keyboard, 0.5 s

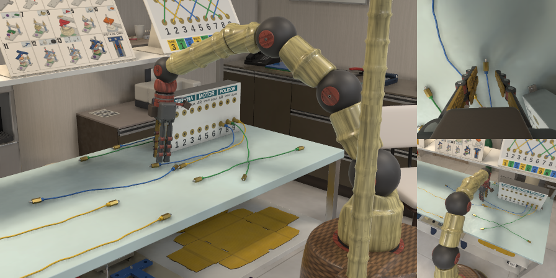R -158 602 1726, -10 99 -4, -46 -1 89, 44. Base. Camera 1467, 0 30 95, 100 0 0

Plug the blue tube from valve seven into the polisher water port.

> a1 f15 e1 x19
